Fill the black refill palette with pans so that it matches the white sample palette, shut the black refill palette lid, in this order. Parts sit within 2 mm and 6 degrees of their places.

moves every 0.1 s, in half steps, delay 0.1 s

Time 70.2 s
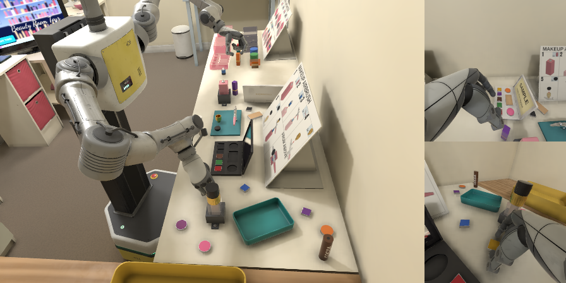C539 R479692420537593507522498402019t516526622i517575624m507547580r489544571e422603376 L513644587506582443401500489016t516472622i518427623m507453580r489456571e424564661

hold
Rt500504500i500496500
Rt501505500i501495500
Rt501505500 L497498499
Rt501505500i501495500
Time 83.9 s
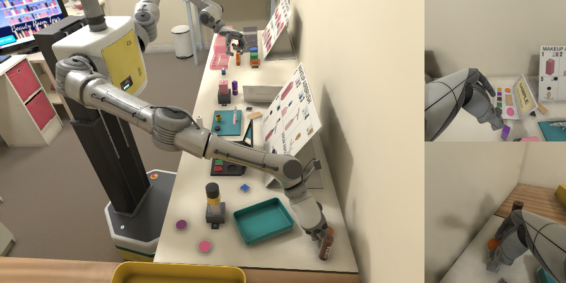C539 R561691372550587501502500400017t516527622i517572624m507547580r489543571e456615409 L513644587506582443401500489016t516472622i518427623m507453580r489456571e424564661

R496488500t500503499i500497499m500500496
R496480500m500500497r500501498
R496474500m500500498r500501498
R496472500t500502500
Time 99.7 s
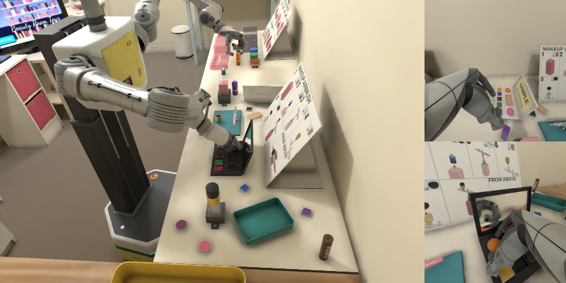C539 R499690475538586534566501425025t515521622i517577623m507547575r489544567e457599407 L513644587506582443401500489016t516472622i518427623m507453580r489456571e424565661

R496442505498504501500t500499500m500500503r500499503
R495424519498510504500t500501500m500500504r500499504e513448523
R494414538498512504500i500501500e522440538
R493426564496514505500t500501500m500500502
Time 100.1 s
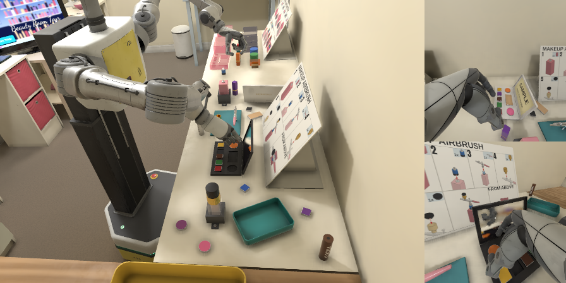C539 R499679476539586532563501422028t515519622i517580624m507547578r489543569e457591409 L513644587506582443401500489016t516472622i518427623m507453580r489456571e424565661

R492452590497514506500r500500501
R501480606497514506500
R520492606496516505500
R539496600498516504500
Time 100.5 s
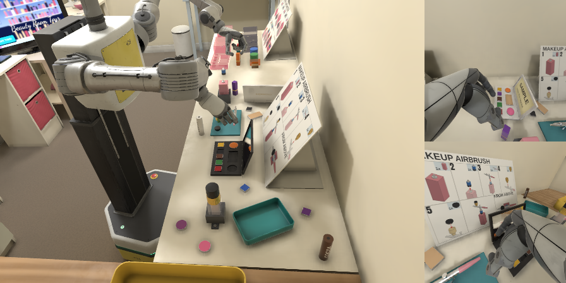C539 R498669493538589526555501416027t515521622i517581624m507547580r489543571e466587426 L513644587506582443401500489016t516472622i518427623m507453580r489456571e424564661

R557498590498514504500
R572500576498514504500
R581504568498514504500
R582518561498514504500
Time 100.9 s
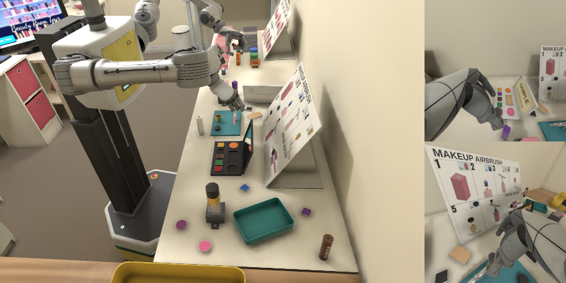C539 R510669513537591519545500411027t515521622i517581624m507547580r489543571e472591449 L513644587506582443401500489016t516472622i518427623m507453580r489456571e424564661

R575540554499514503500
R557556539499512503500
R533564520498508501500
R513558506499506498500e492552530
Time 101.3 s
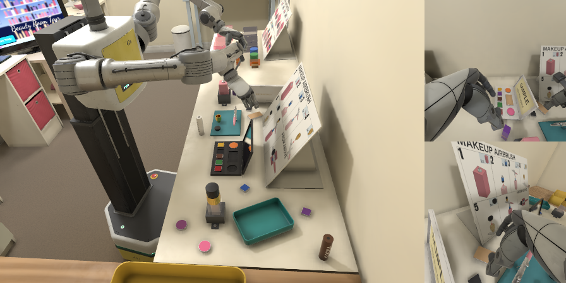C539 R525677524535593513535500406027t515521622i517581624m507547580r489543571e472599467 L513644588506582443401500489016t516472622i518427623m507453580r489456571e424564661

R502540499e494544510
R498522497e497528502
Re497514499
R499500498
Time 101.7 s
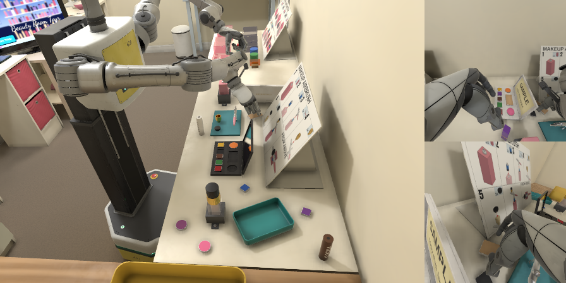C539 R527686525535593512532500405027t515521622i517581624m507547580r489543571e471607471 L513644587506582443401500489016t516472622i518427623m507453580r489456571e423565661

hold
hold
R497506499
R497512499
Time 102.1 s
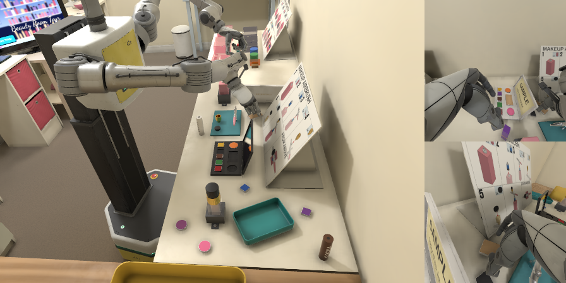C539 R527686525536593512532499405027t515521622i517581624m507547580r489543571e471608471 L513644587506582443401500489016t516472622i518427623m507453580r489456571e424564661

R497518499
R498520497e495524499
R498516497e495530499
R496510498e495524499
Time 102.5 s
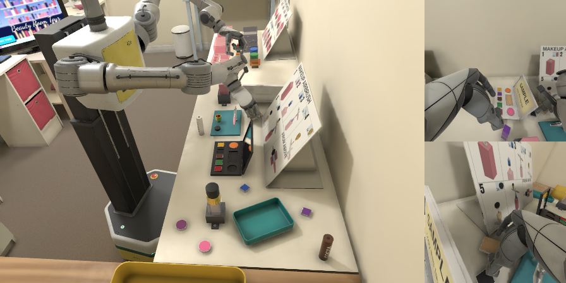C539 R527690525535593512532500405027t515521622i517581624m507547580r489543571e470611471 L513644587506582443401500489016t516472622i518427623m507453580r489456571e424564661

R497504499e497514502
hold
hold
Rt500501500i500498500
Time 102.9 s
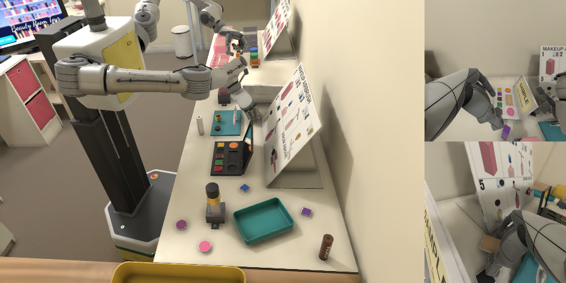C539 R527692525535593512532500405027t515521622i517581624m507547580r489543571e470614470 L513644587506582443401500489016t516472622i518427623m507453580r489456571e424565661

Rt501505500i501495500
hold
Rt501505500i501495500
Rt501504500i500495500
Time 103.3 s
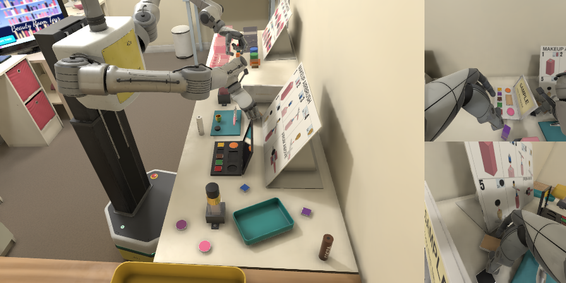C539 R527692525536593512532500405021t515525622i517576624m507547580r489543571e470614470 L513644587506582443401500489016t516472622i518427623m507453580r489456571e424564661

Rt501504500i500495500
Rt500501499i500498499
Rt500504499i501497498m500500497r500500497
R497498499
R497494499t500505499i500496499m500500496r500500497
R497488499m500500497r500500497
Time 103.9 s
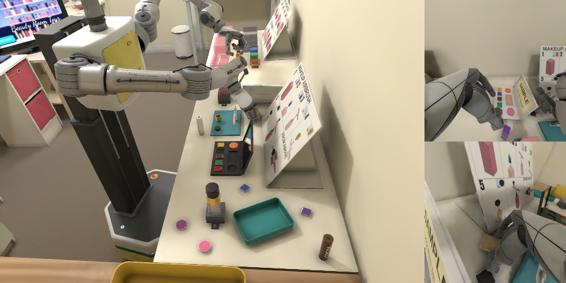C539 R527692525536593512532500405017t516527622i518573623m507547578r489543569e470614470 L513644587506582443401500489016t516472622i518427623m507453580r489456571e424564661

R497480499i500497500m500500497r500500497
R499474498t500503499i501496499m500500497r500500497
R499474498t500504499m500500497r500501498
R497478499
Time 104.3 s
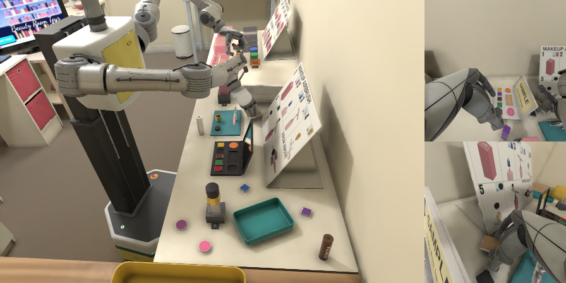C539 R527688525536593512532499405016t516528622i518573623m507547574r489543566e470612470 L513644587506582443401500489016t516472622i518427623m507453580r489456571e424565661

R496486500
Rt500503500i500497499
Rt500503500m500500501
Rt500503500
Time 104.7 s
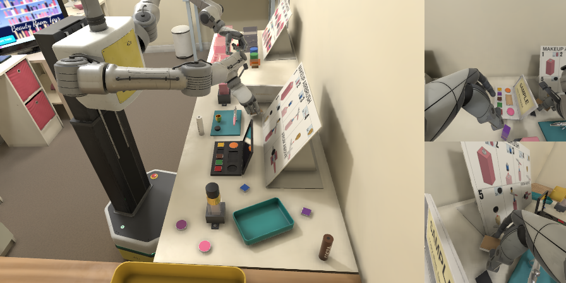C539 R527686525536593512532500405016t516528622i518573623m507547572r489544564e471610469 L513644587506582443401500489016t516472622i518427623m507453580r489456571e424565661

R499496498t500503499
R499488498
R496474498500498500500
R491452492502490499500
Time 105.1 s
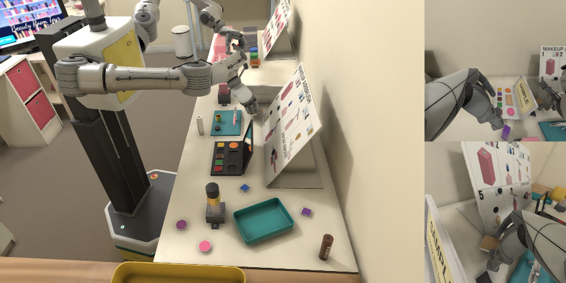C539 R527685525536593512532500405016t516528622i518573623m507547573r489544564e471610469 L513644587506582443401500489016t516472622i518427623m507453580r489456571e424564661

R482436481502482499500
R461434460502472499500
R439440443502466499500e498452393
R425460430502464499500
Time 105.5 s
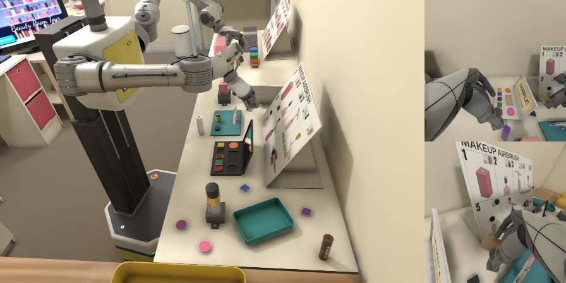C539 R523674522535592517544500410016t516528622i518573623m507547573r489544564e472600458 L513644587506582442401500489016t516472622i518427623m507453580r489456571e424564661

R419480424502462499500
R420494417501462502500t500503499
R428500412501462502500t500504499i501496499
R439500403503462501500t500504499m500501499r500501500
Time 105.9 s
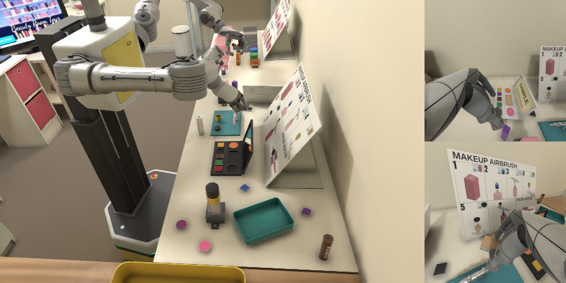C539 R508668506530591527567500426016t516528622i518573623m507547573r489544564e468592432 L513644587506582443401500489016t516472622i518427623m507453580r489456571e424564661

R450500397502464499500t500504499r500501499
R464500389502464499500t499504499
R479502387502462499500
R492510387502462499500
